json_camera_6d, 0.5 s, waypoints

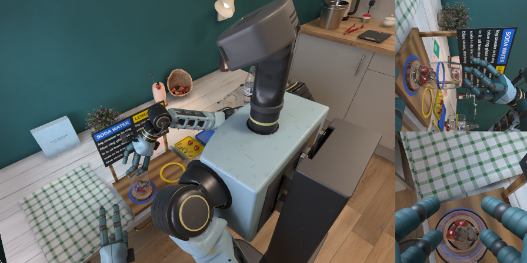R -237 127 855, -51 79 33, -44 -57 69, 37, tips 19 -27 131, 19 26 131, -19 27 131, -19 -27 131. L -246 274 703, -28 -57 77, -1 -81 -59, 112, tips 19 66 131, 19 -66 131, -19 -66 131, -19 66 131. Base. Camera 823, -4 -76 -65
{"right": {"position": [-0.237, 0.127, 0.855], "rotation": [-0.740, -0.205, -0.641, -0.440, -0.574, 0.691], "gripper": 0.037, "thumb": [0.019, -0.027, 0.131], "index": [0.019, 0.026, 0.131], "middle": [-0.019, 0.027, 0.131], "ring": [-0.019, -0.027, 0.131]}, "left": {"position": [-0.246, 0.274, 0.703], "rotation": [-0.959, 0.176, -0.223, -0.010, -0.806, -0.592], "gripper": 0.112, "thumb": [0.019, 0.066, 0.131], "index": [0.019, -0.066, 0.131], "middle": [-0.019, -0.066, 0.131], "ring": [-0.019, 0.066, 0.131]}, "base": [0.000, 0.000, 0.000]}

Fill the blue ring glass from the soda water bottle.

{"right": {"position": [-0.180, 0.045, 0.878], "rotation": [-0.802, -0.262, -0.537, -0.264, -0.651, 0.711], "gripper": 0.086, "thumb": [0.019, -0.051, 0.131], "index": [0.019, 0.051, 0.131], "middle": [-0.019, 0.051, 0.131], "ring": [-0.019, -0.051, 0.131]}, "left": {"position": [-0.246, 0.275, 0.703], "rotation": [-0.959, 0.174, -0.225, -0.008, -0.807, -0.591], "gripper": 0.112, "thumb": [0.019, 0.066, 0.131], "index": [0.019, -0.066, 0.131], "middle": [-0.019, -0.066, 0.131], "ring": [-0.019, 0.066, 0.131]}, "base": [0.000, 0.000, 0.001]}
